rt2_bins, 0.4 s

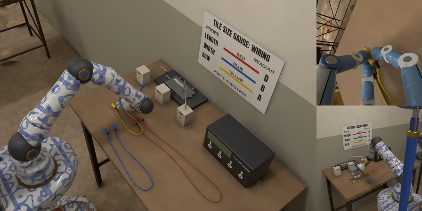R 548 137 43, 2 83 -56, -2 -56 -83, 7, tips 0 -8 144, 13 4 146, -12 4 146. Base. Camera 25 -820 1166, 42 53 -73, 80 -61 1

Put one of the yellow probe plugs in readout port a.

0 128 128 135 128 128 128 255 128 127 129 128 128 128 128 128 128 128 128 128
